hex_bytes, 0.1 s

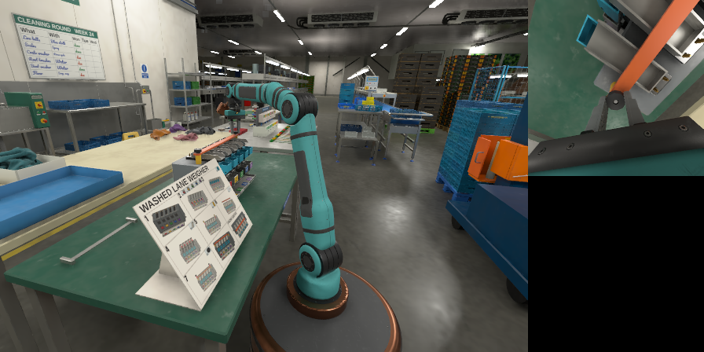R -162 265 1470, 0 100 -1, -85 0 -52, 29. Base. Camera 531, 1 34 94, 100 -2 0

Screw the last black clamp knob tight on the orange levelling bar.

8008008007F97FDAA1DA2800800800
